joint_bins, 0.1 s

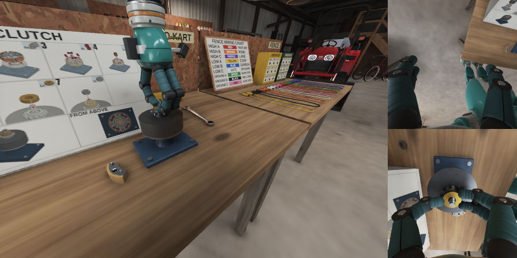R joints 82 68 -66 114 90 -88 -114, 421 -213 104, 0 -1 -100, -100 2 0, 23, tips 0 -22 129, 12 18 131, -12 18 130. L joints 131 80 -88 77 -64 115 -62, 445 356 426, 0 0 -100, 0 -100 0, 126, tips 0 75 145, 12 -74 147, -12 -74 147. Torso joints 474. Base. Head -46 30. Camera 171 -65 212, 60 -62 -50, -72 -70 0

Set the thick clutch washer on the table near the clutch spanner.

130 129 130 128 131 125 128 16 128 128 128 128 128 128 128 128 128 128 128 128 128 128 128 128 255 128 128 128 128 128 128 128 128 128 128 128 128 128 128 128
